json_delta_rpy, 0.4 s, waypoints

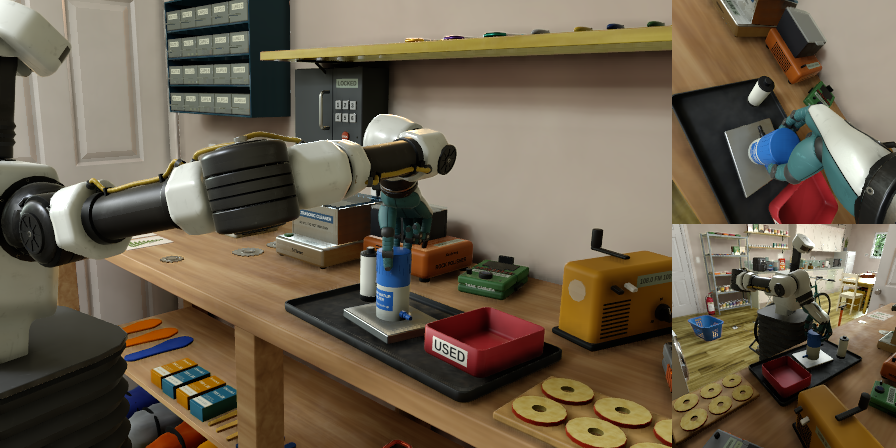R 458 -475 1025, -11 -2 -99, 97 24 -11, 52, tips 15 13 124, 24 79 126, 6 80 125, -10 40 65, -21 39 59. Base. Camera -410 -965 1307, 80 56 -22, 58 -82 1

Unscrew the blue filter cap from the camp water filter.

{"arm": {"position": {"x": -0.7, "y": 0.3, "z": -4.0}, "rotation": {"roll": 0.1, "pitch": -0.1, "yaw": 3.5}, "grip": 0.36, "thumb": {"thumb_x": 3.1, "thumb_y": 44.0, "thumb_z": -13.1}, "index": {"index_x": -2.0, "index_y": -23.2, "index_z": -5.1}, "middle": {"middle_x": 0.0, "middle_y": -22.2, "middle_z": -6.3}, "ring": {"ring_x": 0.0, "ring_y": 0.0, "ring_z": -4.4}, "little": {"little_x": 1.4, "little_y": 0.0, "little_z": -4.2}}, "base": {"forward": 0.6, "left": 0.5, "turn_left": 0.0}}
